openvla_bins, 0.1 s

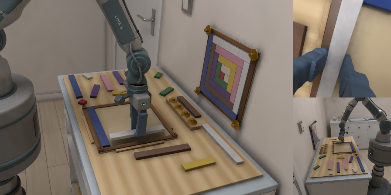R -35 109 1020, -4 90 43, -37 -41 83, 26. Base. Camera 1446, 6 -87 -49

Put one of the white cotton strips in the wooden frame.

128 132 130 128 128 128 61 128 128 128
